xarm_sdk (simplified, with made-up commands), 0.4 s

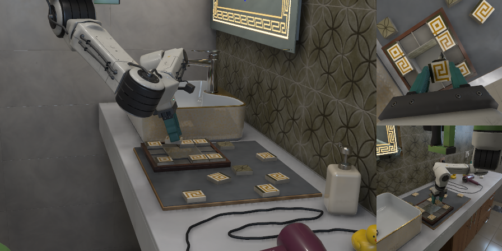R 626 14 895, 29 -8 -95, -24 -97 1, 49. Base. Camera 422 -1474 1349, 16 95 -27, 99 -15 3
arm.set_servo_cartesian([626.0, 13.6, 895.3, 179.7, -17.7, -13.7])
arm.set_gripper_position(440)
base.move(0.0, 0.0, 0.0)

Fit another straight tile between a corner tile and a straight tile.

arm.set_servo_cartesian([625.3, 102.7, 878.0, 179.9, -17.7, 0.7])
arm.set_gripper_position(352)
